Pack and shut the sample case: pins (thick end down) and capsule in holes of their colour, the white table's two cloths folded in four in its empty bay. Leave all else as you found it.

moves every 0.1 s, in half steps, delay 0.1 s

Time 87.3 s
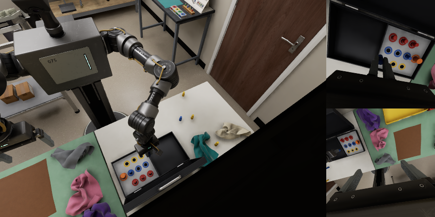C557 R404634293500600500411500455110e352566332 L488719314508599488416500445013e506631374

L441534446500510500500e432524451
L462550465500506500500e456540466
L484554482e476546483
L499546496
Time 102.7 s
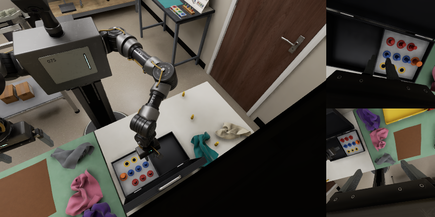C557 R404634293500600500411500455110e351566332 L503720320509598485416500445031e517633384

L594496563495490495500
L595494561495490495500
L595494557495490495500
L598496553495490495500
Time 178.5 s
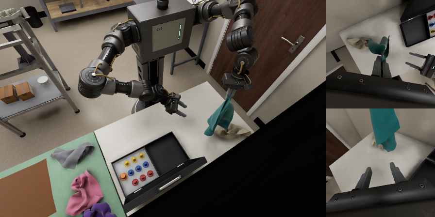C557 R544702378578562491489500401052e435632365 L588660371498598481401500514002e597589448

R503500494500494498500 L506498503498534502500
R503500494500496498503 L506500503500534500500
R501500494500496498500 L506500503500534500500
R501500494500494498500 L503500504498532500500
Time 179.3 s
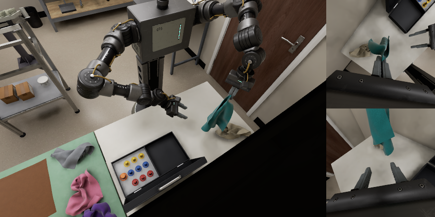C557 R545702375580560497496501400055e433634366 L591659373488598483418500558002e600588450

R501498494498494498500 L504500503500532500500
R501498494498494498503 L503500504500534500500
R501498494500494498500 L505500505498534500500
R501500494500494498500 L505498505498534500500e496492503
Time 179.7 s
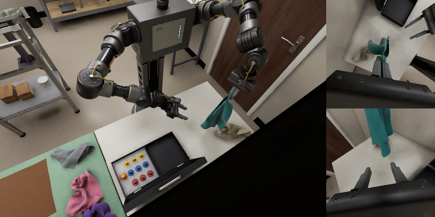C557 R545702374581559501501500400058e432634366 L592660373484598487436500577002e600588450

R503500492500496498500e500498500 L507498505500534500500
R503500494500496498500e500498500 L506500503500532500500
R503500494500494498500e500500500 L506500503500532500500
R501500494500494498500 L506500503500534500500
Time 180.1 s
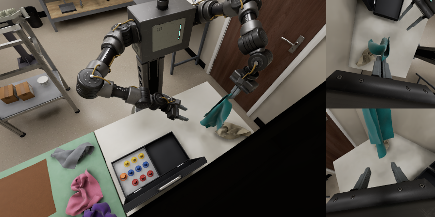C557 R545702372582558504504500400058e432634366 L593660374481598491455500589002e598588450

R501498492500496498500 L507498505500534500500
R501498494500496498500 L505500505500534500500
R503500494500494498500 L505500505500532500500
R503500494500494498500 L506500503500530500500
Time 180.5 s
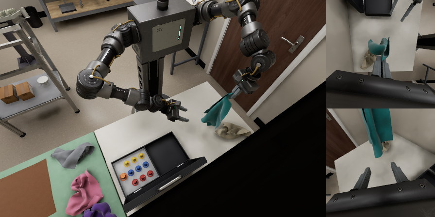C557 R546702371582557506507500400058e432635366 L594659375480598495475500597002e596588449

L506500503500526500500
R501500496500498498500 L504500503500522500500
L504500503500514500500
R500500498498498500500 L502500502500510500500
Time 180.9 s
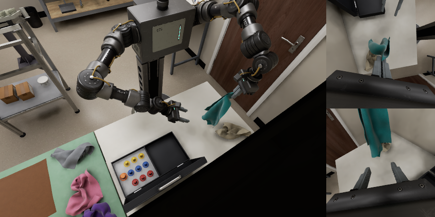C557 R546702370583556508509501400058e432635366 L595660375479598498490500600002e595589448

hold
hold
hold
hold
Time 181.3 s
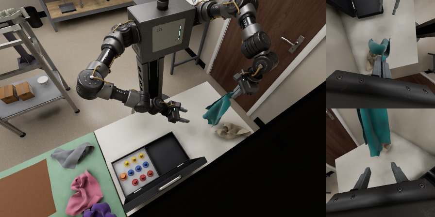C557 R546702370582556508510500401058e432635366 L595660375479598498492500600002e594589448

hold
hold
hold
hold
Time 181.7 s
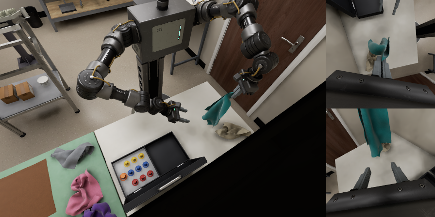C557 R546702370582556508510500401058e432635366 L595660375479598498492500600002e594589448

hold
hold
hold
hold
hold
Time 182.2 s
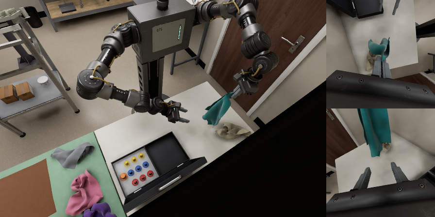C557 R546702370582556508510500401058e432635366 L595660375479598498492500600002e594589448

hold
hold
hold
hold
hold
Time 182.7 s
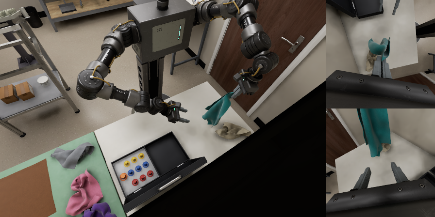C557 R546702370582556508510500401058e432635366 L595660375479598498492500600002e594589448

hold
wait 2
R500500500500498498500 L498498502
R502500500500496498500 L497498504500502500500
R502502498501494496500 L497496508500504500500
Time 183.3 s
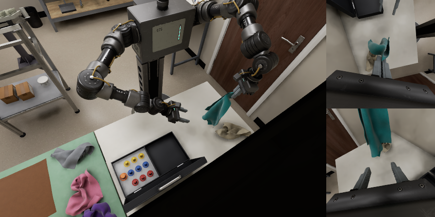C557 R546702370583555510512500401058e432636366 L595659376479598499492500600002e594588448

R503502496501490496500 L497496510500506500500
R503504494501488494500 L494496511500506500500
R505504495503486494497 L492494513500506500500
R505504495503486492500 L492494513500508500500
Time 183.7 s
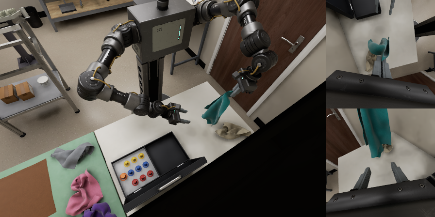C557 R547703369584552516519500402058e432638366 L594659378479598499496500600002e595586450

R505504493501486492500 L492494515500508500500
R505504495501486492500 L492494515500508502500e508492503
R507502495501486494497 L492494515500508502500e508494503
R507504495503484494500 L492494515500508500500
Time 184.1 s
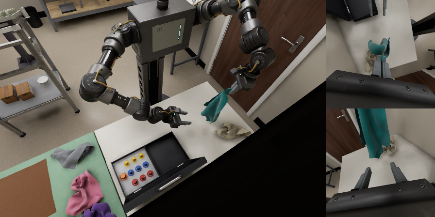C557 R548703368584547526530500405052e434640365 L592657381479598500502500600002e596584451

R509506495503484494500 L492496515500508500500
R511502493503486492500 L492492515500510500500
R511502495501486494496 L492492515500510500500
R513504496503484494500 L492492517500510500500
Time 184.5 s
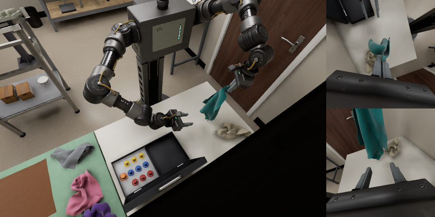C557 R550704367583544535539500408048e438642365 L590656383479598501507500600002e596582453

R515504496503484494500 L492494517500510500500
R517504496503484494500 L492494515500510500500
R517504496503486494500 L492494515502508500500
R515504496503488496500 L492494513502508500500
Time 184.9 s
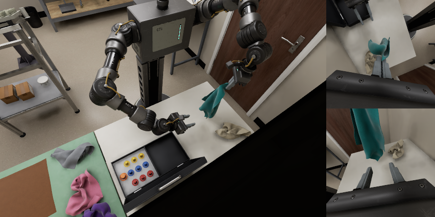C557 R553705366580540545549500413048e445645364 L589655386479598503514500599002e597580455

R510504497501490496497 L492496511500508500500e504498503
R508502499501492496500 L495496509
R504502499500494498500 L497498508500504500500
hold
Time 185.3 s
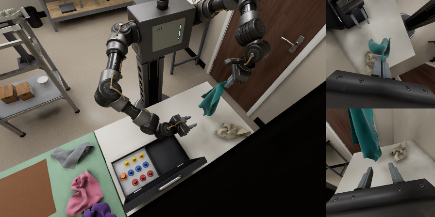C557 R554706365578537550554500416045e449647364 L588654388479598503517500598002e597579456

R502498500
hold
hold
hold
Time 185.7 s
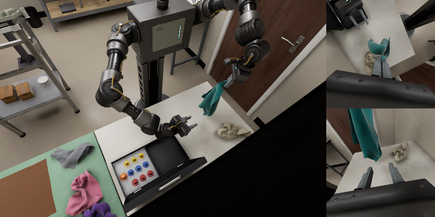C557 R555706365578538550554500416045e449647364 L588654388479598504518500598002e597579456

R500500500
hold
hold
hold
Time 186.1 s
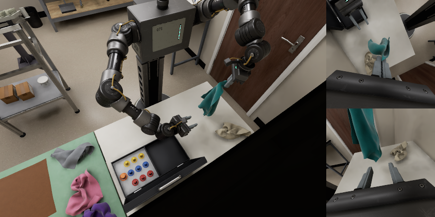C557 R555706365578538550554500416045e449647364 L588654388479598504518500598002e597579456

hold
hold
hold
hold
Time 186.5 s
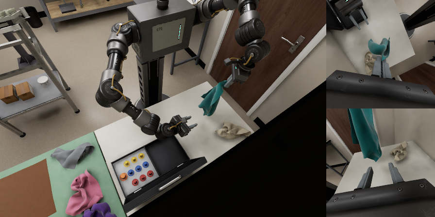C557 R555706365578538550554500416045e449647364 L588654388479598504518500598002e597579456

hold
R507498505
R517498510502500500495
R530498518502502500500
R539498523500502500492
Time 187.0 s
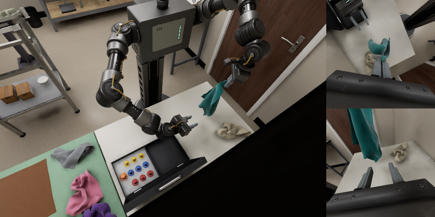C557 R557705366578537550554501416045e451648364 L587654388479598504518500598002e597579456

R547498528e534498501
R550500531500502500497e538500501
R548502531
R546502530
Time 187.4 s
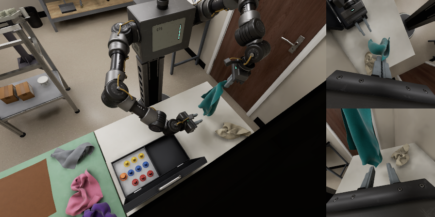C557 R566705372579537549553501415034e458648364 L588654388479598504518500598002e597579456

R543502528
R537504523
R530504518
R522502513500500500497
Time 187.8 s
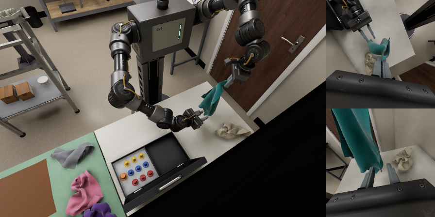C557 R574706377579537549553501415034e464650365 L588654388479598504518500598002e597579456

R511500508498500500497
hold
hold
hold
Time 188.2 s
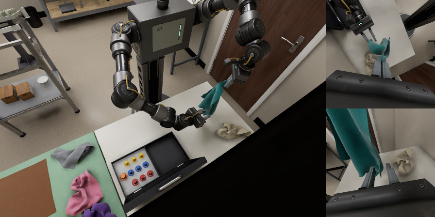C557 R576706379579538549553500415031e465650365 L588654388479598504518500598002e597579456

hold
hold
hold
R500500500500500500469
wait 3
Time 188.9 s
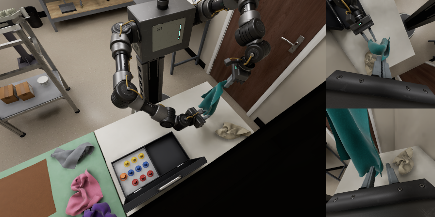C557 R576706378579538549553500415017e465650365 L588654388479598504518500598002e597579456

hold
hold
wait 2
R498498500500502500500 L500500502500498500500
R494496499500502502500 L500502502500496500500
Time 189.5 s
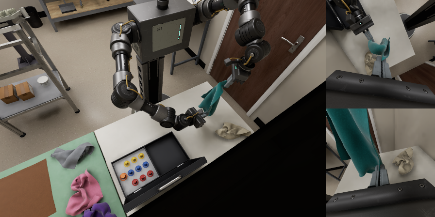C557 R576706378579538549553500415002e465650365 L588655388479598504518500598002e597579456

R488492496497504506500 L500502502500492500500
R485492494495504507500 L500504502500490498500
R479490493495506509500 L499506504500486498500
R475486491494506511500 L499506504500482498500
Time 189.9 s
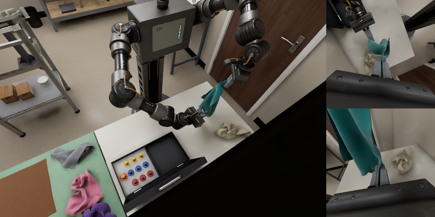C557 R573705377578542545550500413002e462646364 L587655389480598503511500599002e599579457

R469482490492508515500e476450495 L499508504498480498500
R469480488492508517500e478442495 L499508506498478498500
R465480487492510517500e476444499 L499510506500476498500
R463480487492510517500 L501510506500474498500
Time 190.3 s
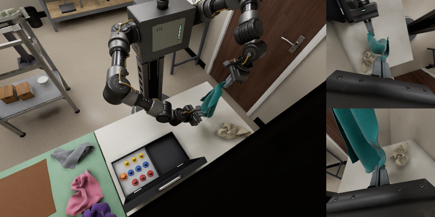C557 R568702375576551539545500411002e457636364 L587657389481598499498500600002e602580458

R463478487492510517500 L501510504500474498500
R465476487491510519500 L499508504500474498500
R467476490491510519500 L499510506500474498500
R471474490491512519500 L499512506500474498500
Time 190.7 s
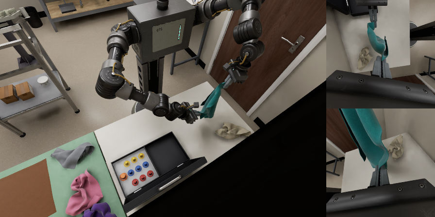C557 R561697373572563530539500408002e453626364 L587659390483598496479500598002e606581460

R471474490493512519500 L501512506500474498500
R471472490493512519500 L499512504502474498500
R471470490493512519500 L499510504502474498500
R473470492495512520500 L499510504503474496500
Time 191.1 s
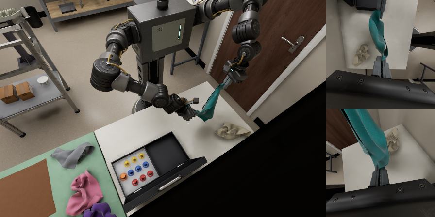C557 R555692371565573521531500405002e451616366 L587661391485599494462500593002e608583460

R477468493495512520500e506444515 L499512504501474496500
R478468495495512520500e510442517 L499512506500474498500
R478466495495512520500 L501512506500474498500
R478466497495512520500 L501512506500476498500
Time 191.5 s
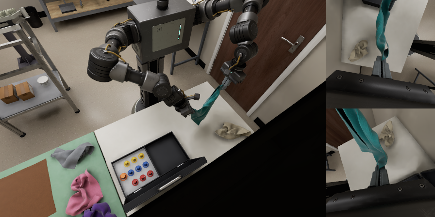C557 R550685369557581514523500403002e452605370 L587664392488599493446500584002e610584460

R478464495495514520500 L499512504502476498500
R478464495497514520500 L499512504502474498500
R480464495497512520500 L499512504502474498500
R480464497497512520500 L499512504500474498500
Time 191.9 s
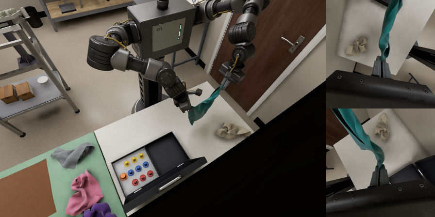C557 R545678368546589507514500401002e454596374 L587666393491599492432500574002e611586459

R482466498498512518500 L499512504500478500500
R484470498500512516500 L499510504500480500500
R488476498500508514500 L499506504502484500500
R490482499499506510500 L500506502502486498500
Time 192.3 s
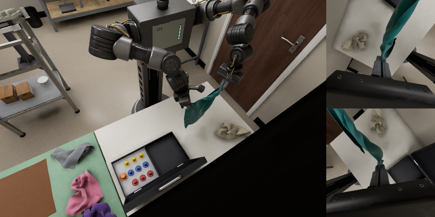C557 R542671367535594502506500400002e457589378 L587669394493599491421500562002e613587459

R492488499499506508500 L500504502502490498500
R494490499 L500504502500494500500
hold
L500500500500498500500
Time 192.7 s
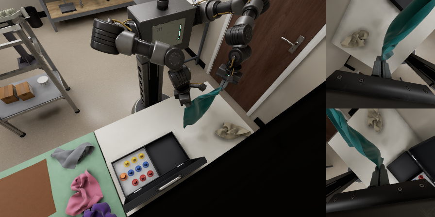C557 R541669367531595501503500400002e458587379 L587669394494599491418500558002e613588459

R500500500
L500500500
hold
hold
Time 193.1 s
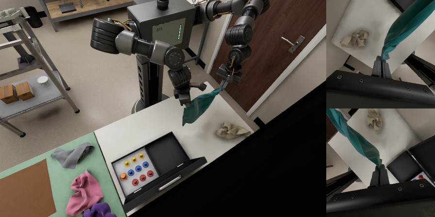C557 R540669367531595501503500400002e458587379 L587669394494599492418500557002e613588458

hold
hold
hold
hold
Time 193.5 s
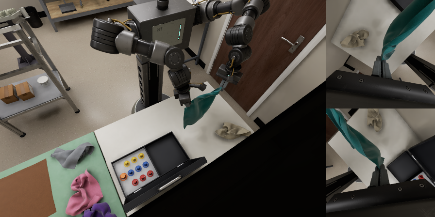C557 R541669367531595501503500400002e458587379 L587669394494599492418500557002e613588458

hold
hold
hold
hold
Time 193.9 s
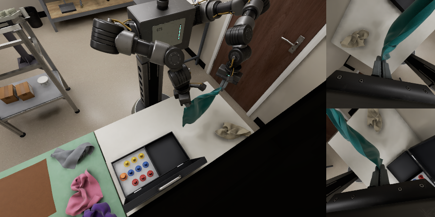C557 R541669367531595501503500400002e458587379 L587669394494599492418500557002e613588458

hold
hold
hold
hold
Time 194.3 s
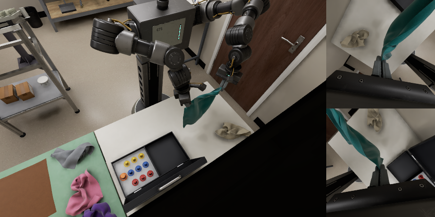C557 R541669367531595501503500400002e458587379 L587669394494599492418500557002e613588458

hold
hold
hold
hold
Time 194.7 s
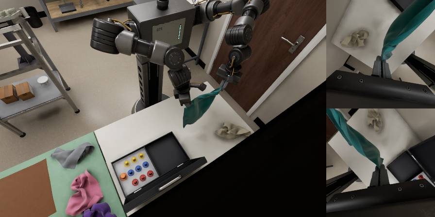C557 R541669367531595501503500400002e458587379 L587669394494599492418500557002e613588458

hold
hold
hold
hold
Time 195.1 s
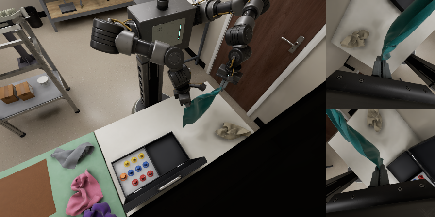C557 R541669367531595501503500400002e458587379 L587669394494599492418500557002e613588458

hold
hold
hold
R500500502
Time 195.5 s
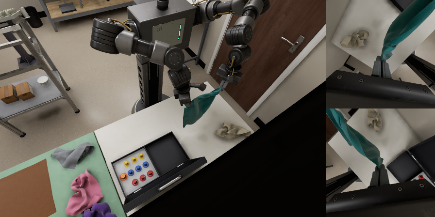C557 R541669367531595501503500400002e458587379 L587669394494599492418500557002e613588458

R497500506 L497500506500502500500e499492504
R492500513502498502500 L492500513
R487500524504494503500e491490505 L487502524500504502500
R481502536504490503500 L479502534500506502500
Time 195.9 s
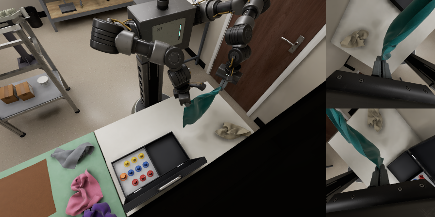C557 R539670370530595503505501400002e458586379 L586670396494599492419500559002e614587460

R476502545504488503500 L474504545501510504500
R470502557506486503500 L468504556503512504500
R461504565507484505500 L463506568503512504500
R458504575509482505500e473492504 L456508575503514504500e523494527
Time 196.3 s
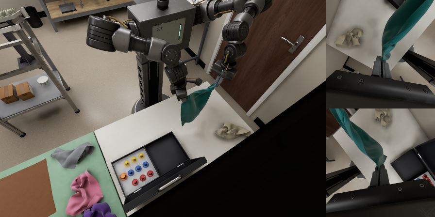C557 R535670378529596508513504401002e453585380 L581671405491599493423497564002e618586464

R453504582509480505500e473490506 L453508582503516506500e521494527
R450504586509478507500e475492507 L452508586503518506500e521496525
R450504588511478508500e479494505 L450508588503518506500e517498520
R452504586511478508500 L450510586505518505500
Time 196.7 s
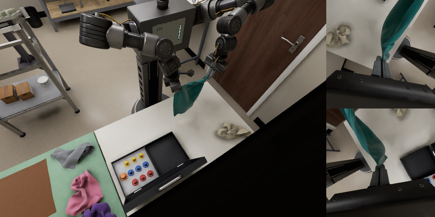C557 R524671397522596518528511405002e448583381 L570673424486599496432494573002e622585469

R452504586509478507500 L450510586505518505500
R450506586509478507500 L450510586505518507500
R450506586509476507500e497492508 L450510586505518507500
R453510580509478509500 L455512581503518504500
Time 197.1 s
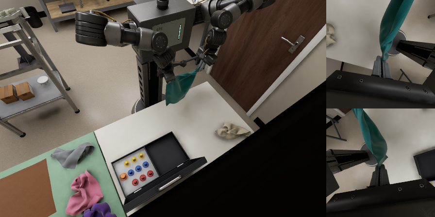C557 R514672414514595526541519411002e446582382 L560675441483599500442490580002e624585471

R472528547507484507500 L474530547498514498500e484502482
R495546505503490504500 L497550506493506493500e482514467
R517558466502496500500 L516558468491500491500e483524461
R531558446500502498500 L529556447487496488500
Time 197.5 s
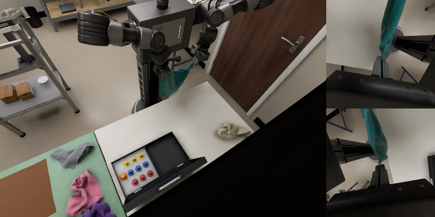C557 R511680418508595530548522415002e450586379 L558683445486599498446494584002e621588466

R534556440 L534554442485494488500
R531552446498504498500 L531552446485494488500
R529550451496504497500 L531552450487496488500
R528552453 L529554451487496488500
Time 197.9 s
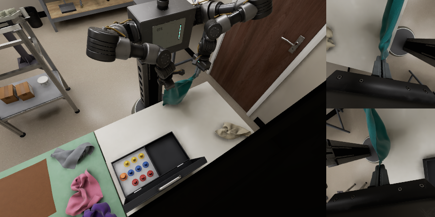C557 R517690408510595530546522414002e456595374 L564692435493599490443505582002e619595458

R526554453498502498500e526536485 L529554451489498490500
R526554455e524536485 L526556453489498492500
R526554457500500498500e522538485 L526554457491498493500
R524554459502500498500 L523552461491498493500
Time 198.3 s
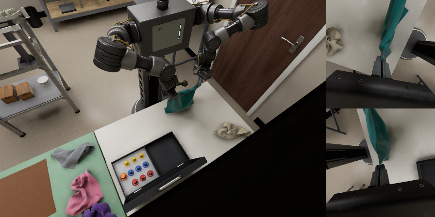C557 R523701399511595529545521413002e461603371 L569704425499599483442514580002e619604453

R522556459e519556482 L523554461491500493500
R522554459500500498500e515562482 L523554461491500493500
R524556459500500498500e520556487 L522554459491498493500
R526554459 L524554459491498493500
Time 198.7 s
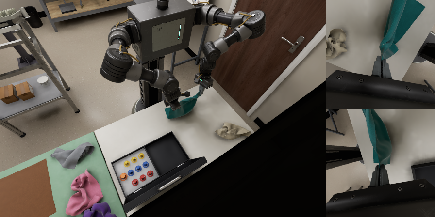C557 R528713389512594530546522414002e465614368 L574716416505597477442522579002e619614449

R526554459500500498500 L524554457489498492500
R526550457500500498500e525550493 L526550457489500492500e492540485
R526548455e527554496 L526548455489500492500
R526544453502500500500e531550498 L529544451489500492500
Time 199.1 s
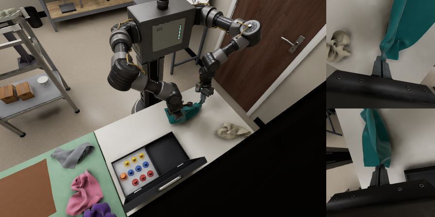C557 R533723381513594531546522414002e470624366 L580726407510595470443530577002e618622446

R527540451e536540503 L529542449489498492500
R528536453502500500500e543530508 L529536449491498493500
R526532453e541532510 L528532453491498493500
R526528453500498500500e541538510 L526528455491500493500
